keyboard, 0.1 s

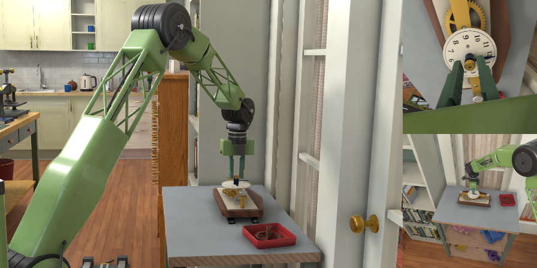R 127 416 1559, 0 100 0, 98 0 18, 25. Base. Camera 526, 0 16 99, 100 -1 0

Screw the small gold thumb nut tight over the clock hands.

> a1 r9 q1
